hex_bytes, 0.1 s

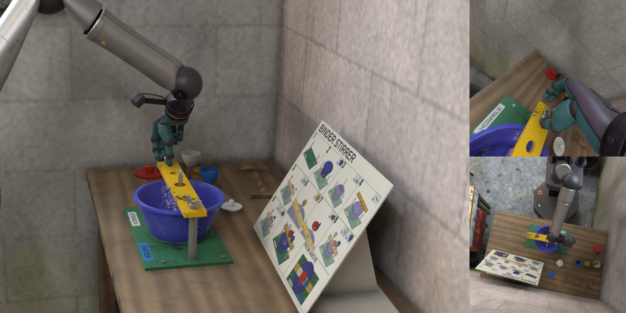R -146 606 1764, 0 100 0, -36 0 93, 39, tips 10 19 124, 24 73 125, 7 73 125, -10 40 66, -22 39 59. Base. Camera 746, 1 32 95, 100 -4 0

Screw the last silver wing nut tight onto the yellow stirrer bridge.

7FE80B80380080080094E800800800800800800800800800800800800800800800800800800
